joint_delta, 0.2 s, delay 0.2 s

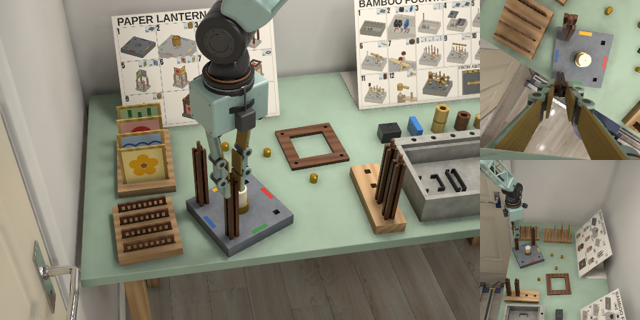R joints 26 33 111 0 36 38, 661 -311 188, 0 0 -100, -90 -43 0, 21. Torso joints 147. Base. Camera 774 563 1019, -11 -74 -66, -99 16 -1

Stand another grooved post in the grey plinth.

R500501500500498500515 B500500500
